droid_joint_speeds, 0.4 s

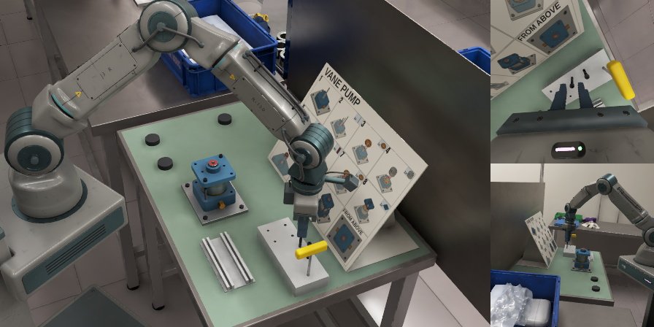R joints 37 46 -34 90 30 54 -25, 349 -489 97, 0 0 -100, -83 -55 0, 22. Torso joints 509. Base. Camera -439 -954 1047, 60 47 -65, 63 -78 1

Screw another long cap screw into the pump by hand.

[0.01, 0.02, 0.01, 0.02, 0.01, -0.03, -0.01, 0.80, 0.000, 0.000, 0.000, 0.000]
